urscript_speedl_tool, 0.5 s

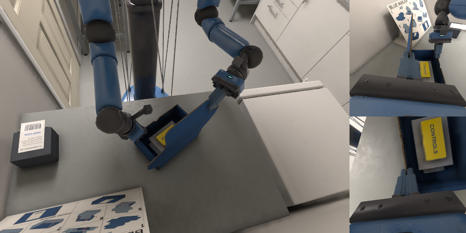R -42 688 345, 34 88 32, 69 0 -73, 3. L 175 510 360, -62 33 -71, -67 25 70, 2. Base. Camera 756, 10 85 52, 99 -12 0

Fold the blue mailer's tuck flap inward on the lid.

speedl(in_tool([0.000, 0.000, 0.000, 0.00, 0.00, 0.00]), a=5) # right
rq_move(254) # right
speedl(in_tool([-0.012, 0.043, 0.003, 0.47, -0.01, 1.30]), a=5) # left
rq_move(255) # left
set_base([0.000, 0.000, 0.000])
